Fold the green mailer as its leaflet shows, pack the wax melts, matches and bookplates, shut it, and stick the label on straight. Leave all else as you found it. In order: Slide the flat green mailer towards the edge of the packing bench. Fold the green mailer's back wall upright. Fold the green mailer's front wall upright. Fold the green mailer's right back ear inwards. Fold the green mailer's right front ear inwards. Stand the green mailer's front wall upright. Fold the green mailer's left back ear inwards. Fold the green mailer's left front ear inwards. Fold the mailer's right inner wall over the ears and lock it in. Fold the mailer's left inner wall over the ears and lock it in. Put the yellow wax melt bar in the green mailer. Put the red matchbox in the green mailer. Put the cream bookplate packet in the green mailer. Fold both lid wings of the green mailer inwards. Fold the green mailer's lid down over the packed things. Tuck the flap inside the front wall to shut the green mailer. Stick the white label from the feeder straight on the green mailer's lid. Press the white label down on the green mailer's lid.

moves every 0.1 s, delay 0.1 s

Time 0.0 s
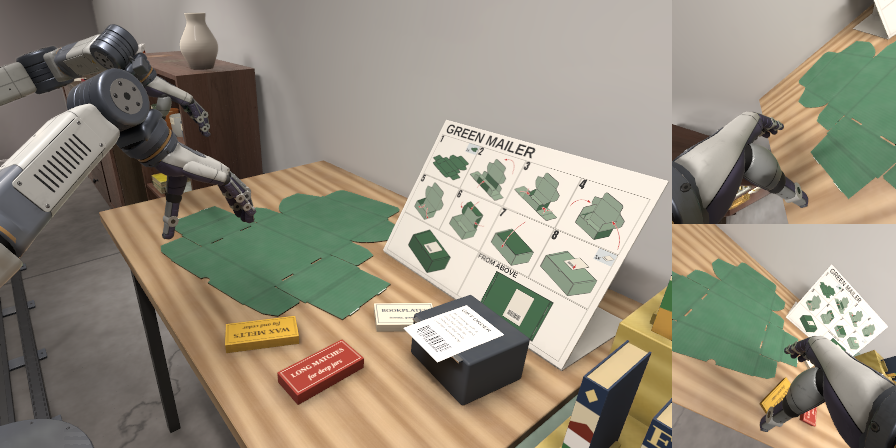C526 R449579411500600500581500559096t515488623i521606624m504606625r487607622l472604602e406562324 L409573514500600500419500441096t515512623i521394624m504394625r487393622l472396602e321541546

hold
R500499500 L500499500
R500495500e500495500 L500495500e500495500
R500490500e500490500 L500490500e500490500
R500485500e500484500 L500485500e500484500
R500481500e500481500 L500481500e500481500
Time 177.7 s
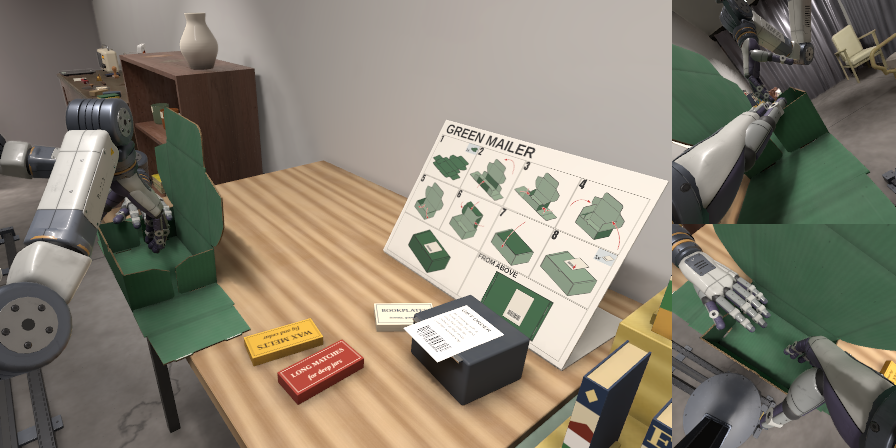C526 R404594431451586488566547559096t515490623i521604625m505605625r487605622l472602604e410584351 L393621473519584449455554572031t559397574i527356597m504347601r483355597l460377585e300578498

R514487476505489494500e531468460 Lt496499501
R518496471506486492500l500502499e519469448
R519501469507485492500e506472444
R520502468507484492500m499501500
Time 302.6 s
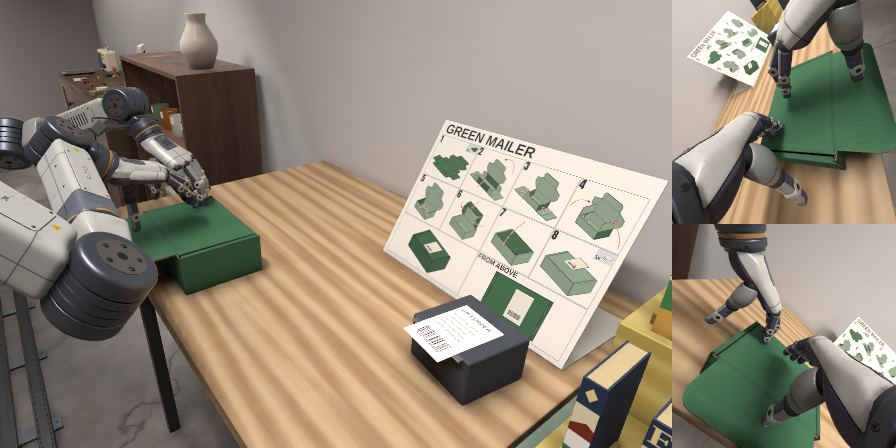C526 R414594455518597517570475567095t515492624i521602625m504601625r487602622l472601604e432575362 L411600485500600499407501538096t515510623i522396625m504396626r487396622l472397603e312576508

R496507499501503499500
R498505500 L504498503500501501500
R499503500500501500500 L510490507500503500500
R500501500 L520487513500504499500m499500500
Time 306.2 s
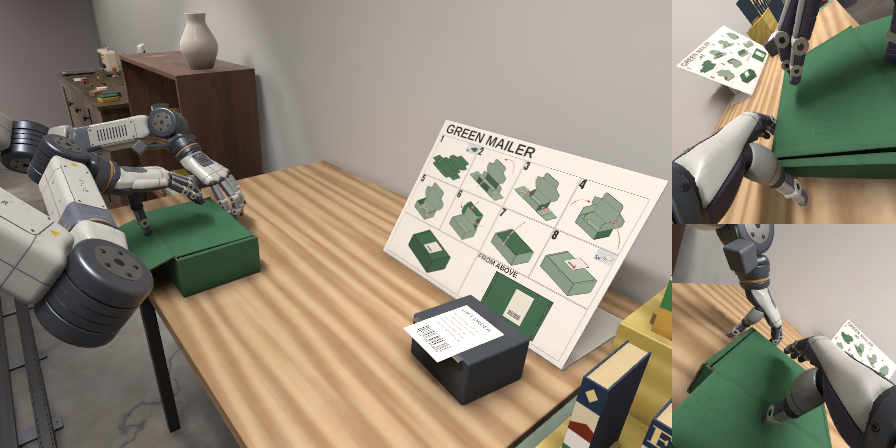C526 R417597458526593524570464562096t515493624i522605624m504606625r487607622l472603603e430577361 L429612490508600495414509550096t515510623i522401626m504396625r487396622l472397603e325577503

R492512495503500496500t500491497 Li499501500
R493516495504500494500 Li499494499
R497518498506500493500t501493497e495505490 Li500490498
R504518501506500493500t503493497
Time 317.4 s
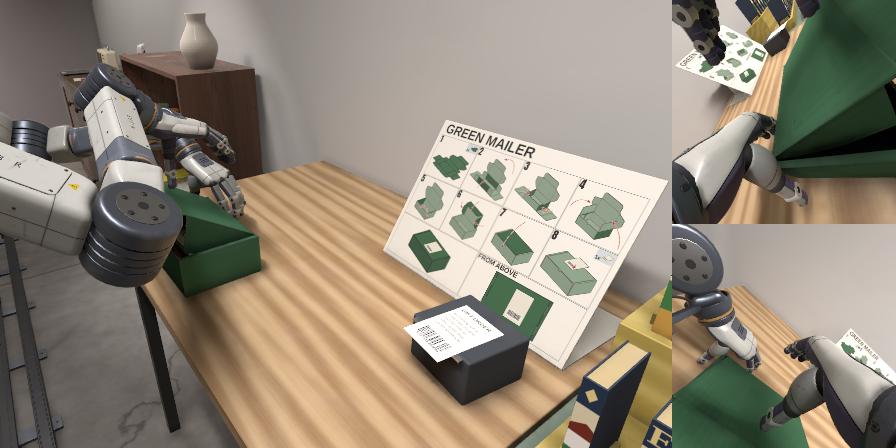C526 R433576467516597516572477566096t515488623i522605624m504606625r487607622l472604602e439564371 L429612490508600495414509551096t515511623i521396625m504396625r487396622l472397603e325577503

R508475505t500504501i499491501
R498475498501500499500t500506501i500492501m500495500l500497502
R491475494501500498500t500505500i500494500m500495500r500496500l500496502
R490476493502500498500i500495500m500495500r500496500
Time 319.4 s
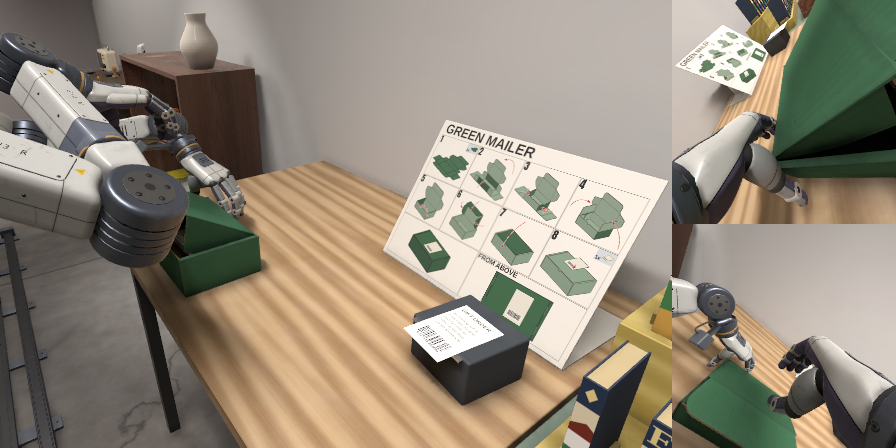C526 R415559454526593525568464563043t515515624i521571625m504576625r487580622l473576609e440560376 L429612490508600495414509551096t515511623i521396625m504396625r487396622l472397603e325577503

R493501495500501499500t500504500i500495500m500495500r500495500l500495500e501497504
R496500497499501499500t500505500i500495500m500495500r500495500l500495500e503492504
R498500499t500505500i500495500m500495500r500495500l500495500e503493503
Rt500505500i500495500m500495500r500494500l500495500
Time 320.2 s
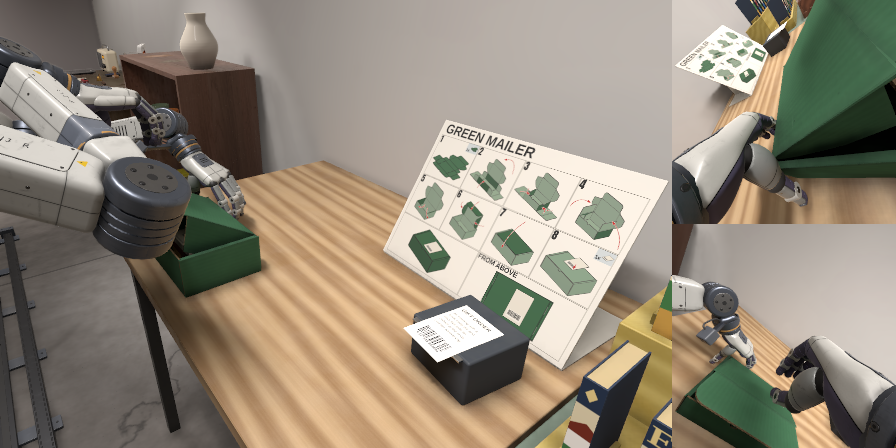C526 R412559452528593524568463563020t515526625i521559626m504564625r487567622l473563609e441558377 L429612490508600495414509551096t515511623i521396625m504396625r487396622l472397603e325577503

Rt500505500i500494500m500495500r500494500l500495500
R499500501t500505500i500494500m500495500r500494500l500495500
Rt500505500m500495500r500494500l500495500
Rt500506500m500495500r500494500l500495500
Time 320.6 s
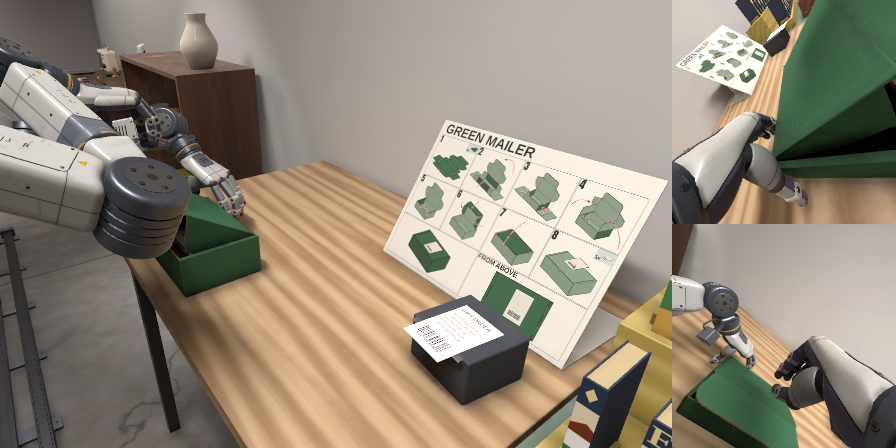C526 R412559452528593524568463563008t515532625i521552626m504558626r487559622l472557609e441558378 L429612490508600495414509551096t515511623i521396625m504396625r487396622l472397603e325577503

Rt499506500m500494500r500494500
Rt499506500m500495500r500494500
Rt500506500
R498507499498500502500t500503500i500499500
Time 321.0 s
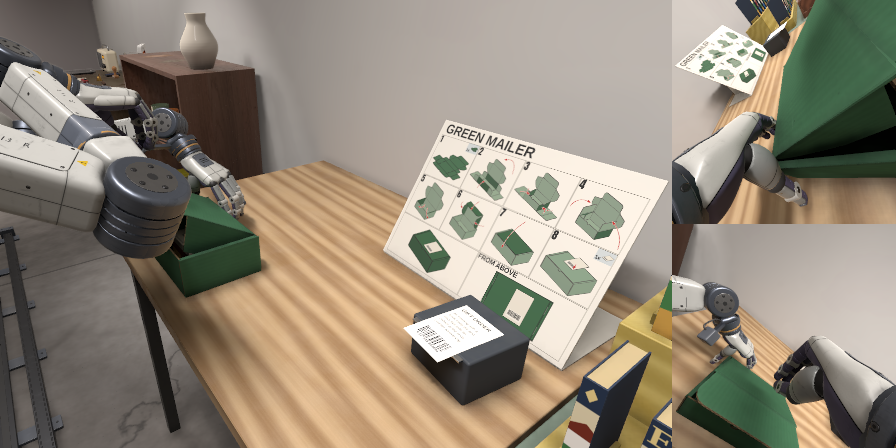C526 R412559452528593524568463563000t515538625i521551626m504551626r487552622l473553609e441558378 L429612490508600495414509551096t515511623i521396625m504396625r487396622l472397603e325577503

R494520498496499505500t501509497i500495498m500497499e498508494
R491531497495498507500t502515494i499491496m500496498e496513489
R490535496494498507500t502519492i499489495m501495497
R491533495495499506500t502515494i499493497m501497498
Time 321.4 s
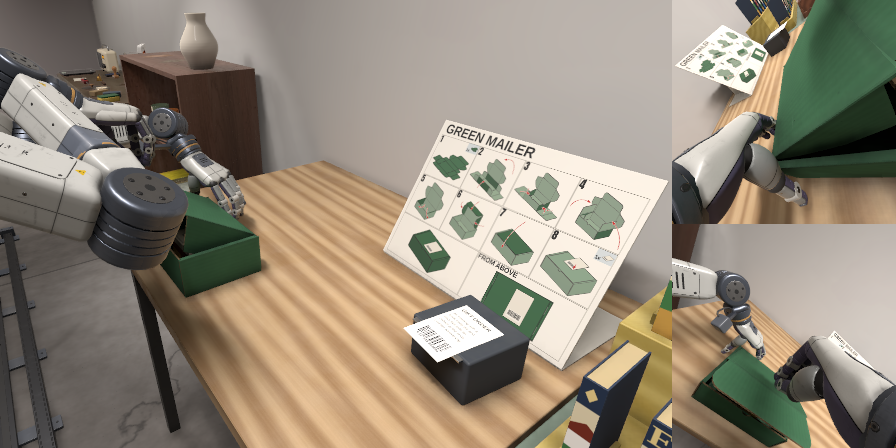C526 R409568451521596520570471566000t514541624i521549625m504549625r487551622l473553609e440561376 L429612490508600495414509551096t515511623i521396625m504396625r487396622l472397603e325577503

R491531495496500504500t502510496i500496498m500499499
R490529494498500503500t501503499i501501500m500501500
R490528493t501502499
R491527493e495510488
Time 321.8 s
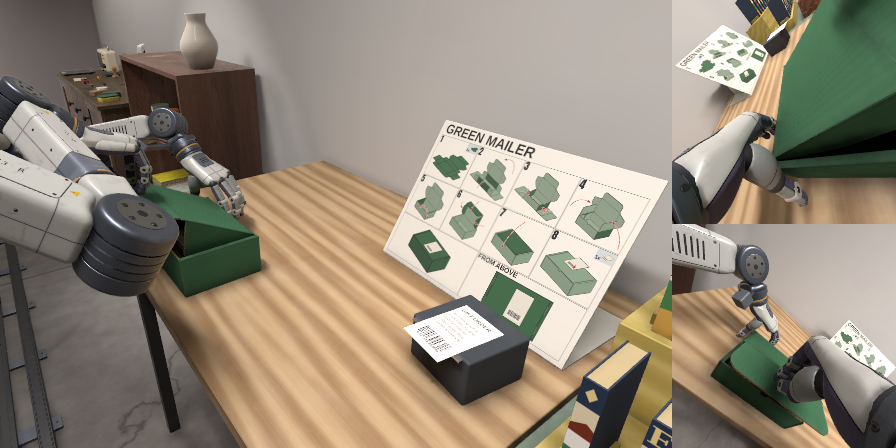C526 R405581449516598515571478567000t514541624i521549625m504549625r487551622l473553609e437567372 L429612490508600495414509551096t515511623i521396625m504396625r487396622l472397603e325577503

R492527494i500501500
R494528495500500499500
R494528496502500498500
R495527497503500496500
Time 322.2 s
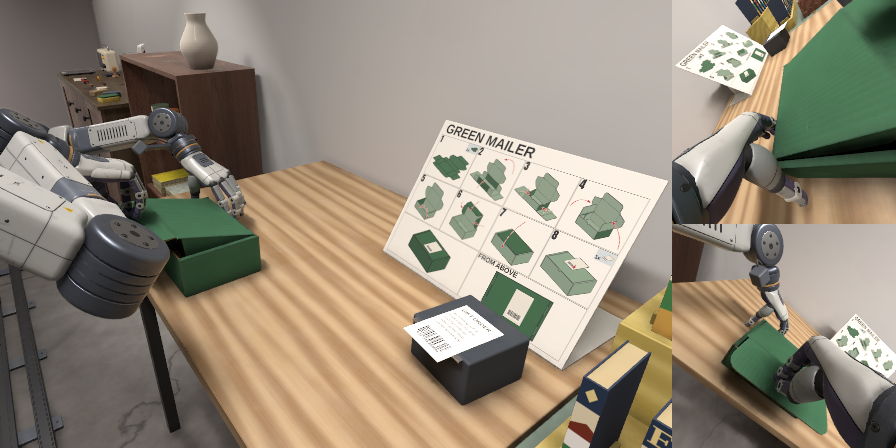C526 R402592447516597515571478567000t514540624i521549625m504550625r487551622l473553609e435572367 L429612490508600495414509551096t515511623i521396625m504396625r487396622l472397603e325577503

R497526497505500495500
R498524498506500493500e495506487
R499520499508501492500e495506490
R500516500509501490500i501502500
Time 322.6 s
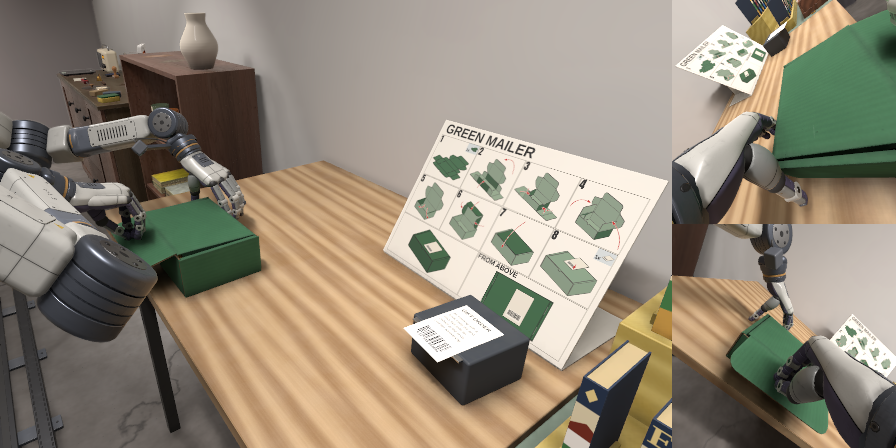C526 R401602446524594522568467565000t514540624i521548625m504550625r487551622l473553609e432576361 L429612490508600495414509551096t515511623i521396625m504396625r487396622l472397603e325577503

R501514501510501490500
R503512502510501489500t501508497i500499499m500498500
R505511503510500489500t502518492i499493496m500495498
R505508503509500490500t504529485i498487493m500492496 Li501500500
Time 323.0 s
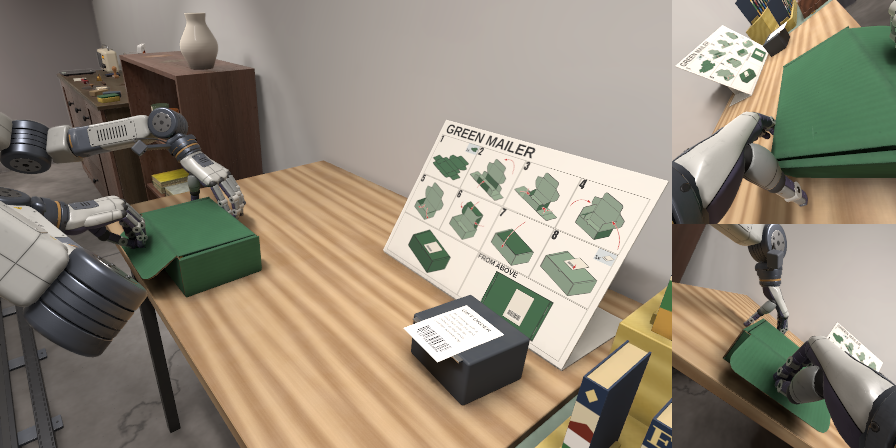C526 R402606447538586535563449558000t514541624i522548625m504549624r487551622l473553609e429578358 L429612490508600495414509550096t515511623i520396624m504396625r487396622l472397603e325577503

R505506503507500493500i498488493
R505505502504500495500m501494497
R504503502502500498500t507527487i502487493
R504503501
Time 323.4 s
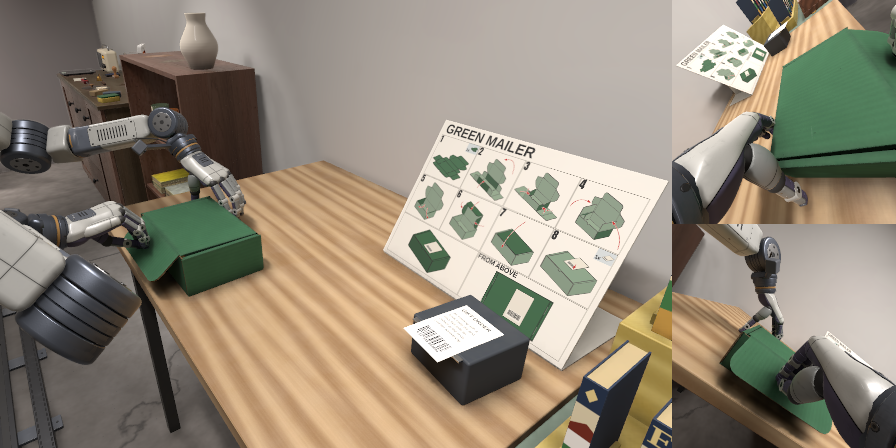C526 R403607448545579542557438554000t511543622i517549624m504549624r487551622l473553609e428580357 L429612491508600495414509550096t515511623i520395624m504396625r487396622l472397603e326577503

Li502501500
Rt507527487
R504503502t507528487i502485493 Li502503501
R506504503e503497503 Li502506502
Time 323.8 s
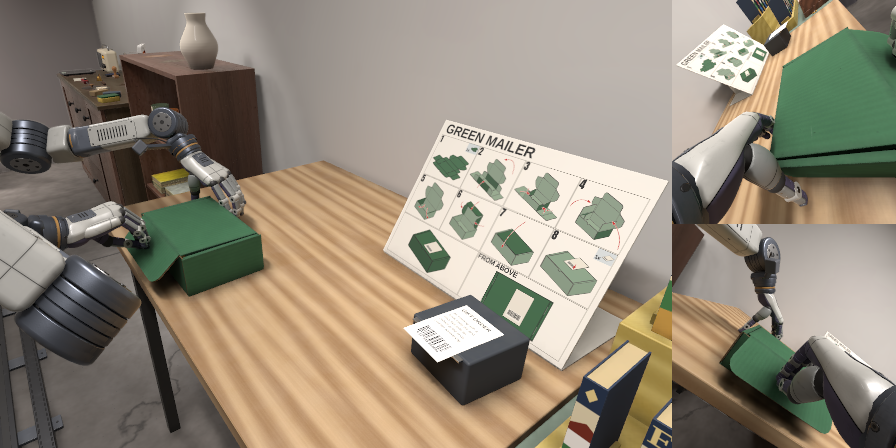C526 R403607448545578543557438554000t512543623i517550624m505549624r487551622l473553609e428580356 L429612491508600495414509550096t515511623i520396624m504396625r487396622l472397603e326577503

R508505504500500499500i501484493 Li502508503
R510505505501500498500t504518491i498490495m500496498 Li502508502
R510504506502500498500t502509496i498495499m499498500
R511503506502500498500t501500499i499500500m499500501 Li503504501
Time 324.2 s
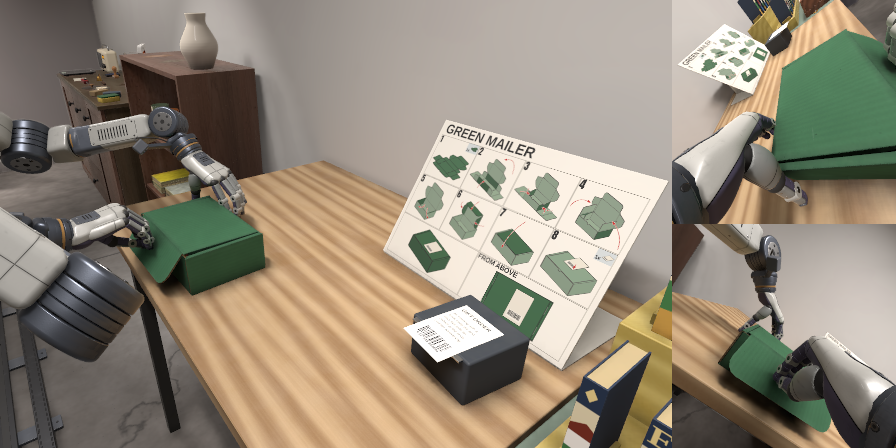C526 R404608449546577544556437553000t514545623i523548624m504549624r487551622l473553609e429579357 L429611491508600495414509549096t515511623i520402626m504396625r487396622l472397603e326576503

R511501506502501498500t501499500i500502501m499501501 Li503504501
R510501505502501498500i500504501m499502501 Li504505501
R508501505502501498500t501503499r500501500
Ri501506502 Li505505501
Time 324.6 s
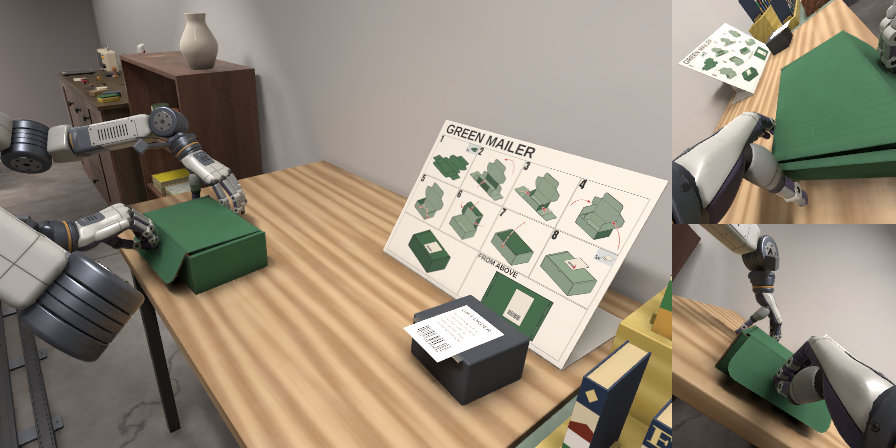C526 R406608450548575546555434551000t512539624i521544624m504547623r488550622l473553609e429579357 L429611491508600495413509549096t515511623i519404626m504396625r487396622l472397603e326576503

Rm500504502
Rt501504498i502507502 Li505504501
Rt501503498 Li505504502
Rm499504502
R504500503i502508502
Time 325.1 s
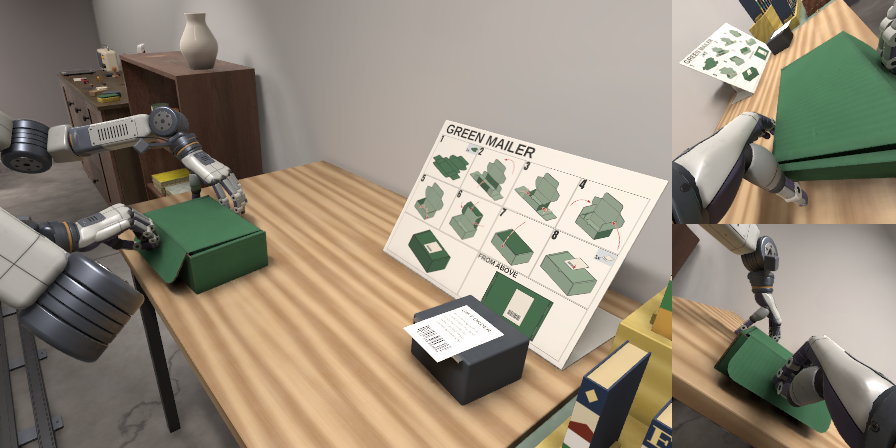C526 R407608450548574546554433551000t512538623i521543623m504547623r488550621l473553609e429579357 L429611491508600495413509549096t515511623i520404627m504396625r487396622l472397603e326576503

R503499501500500500500 Li506503500
R501498500 Li506500499
R500497499500499499500t500503499i503509502 Li505497499
R500495500 Li504493498
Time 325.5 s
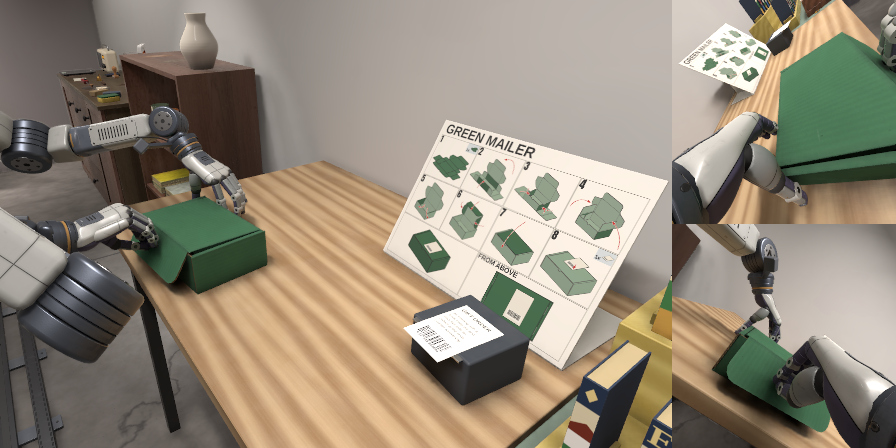C526 R406608449548575546554433551000t512538623i522544623m503548623r488551622l473553609e429579356 L429611491508600495413509549094t515511623i522408628m504396625r487396622l472397603e326576503

R501493501 Li503491497
R502492501 Li503490497
R502491501e504495503 Li502490496
R503491501t501507498i500503500m500501501 Li502490496
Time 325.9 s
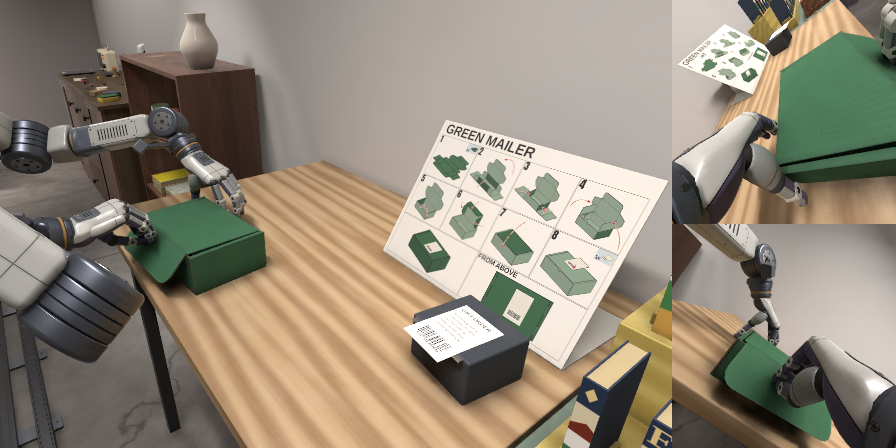C526 R406605449548574547553433552000t512539622i523547625m503549624r488551622l473553609e429579356 L429611491508600495414509550096t515511623i524402627m504396625r487396622l472397603e326577503

R503491502t503519493i499495497m501497499 Li501491496
R504491503501500500500t505528487i498490494m501493496 Li500492497
R504491503i497489494 Li500493497
R503493502501500499500t505523489i497492495 Li499493497
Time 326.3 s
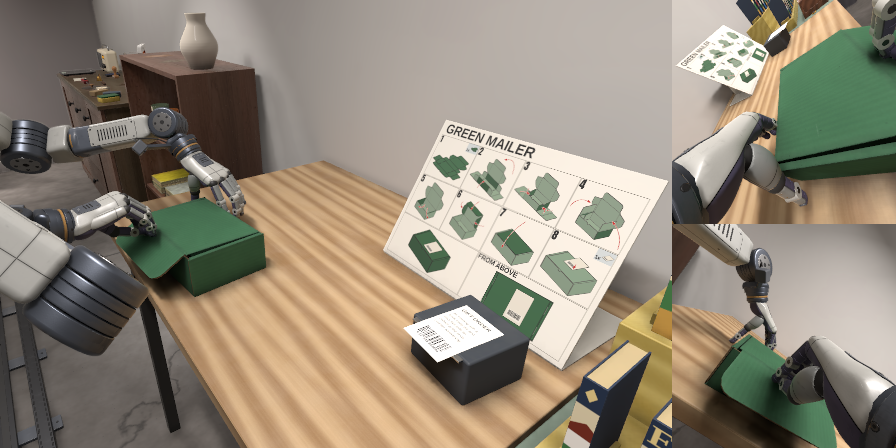C526 R407601450548574547553432551000t513549620i524543623m503550625r488551622l473553609e431577357 L429612490508600495414509550096t515511623i523396625m504396625r487396622l472397603e325576503

R502496502t503516492i497494497m502493497
R501497501t504514493 Li499495498
R501499501t503510495i496494497 Li499496498
hold
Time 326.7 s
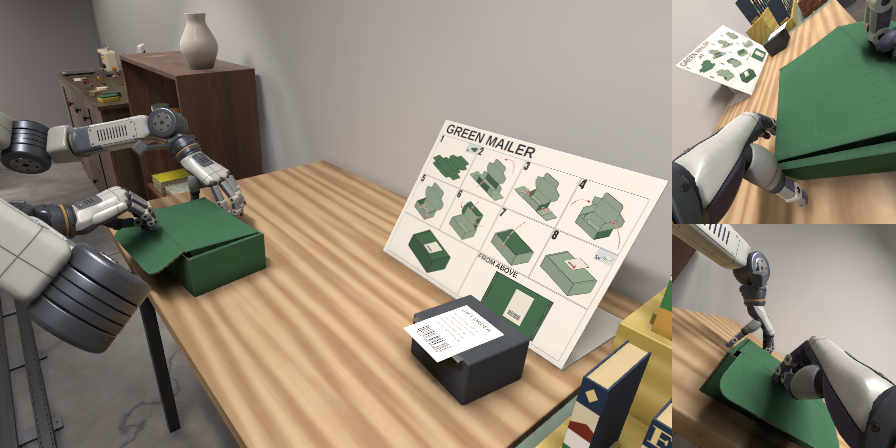C526 R407599450549573548552432551000t515558617i524544623m504548624r488551622l473553609e431576357 L429612490508600495414509551096t515511623i522394624m504396625r487396622l472397603e325577503

Rt503511494i495492496m501494497 Li499501500
Rt503508496i497493496m501496498 Li500501500
Rt501500501i499496497m501498499 Li500501500
Rt500492505i500500498m500500501
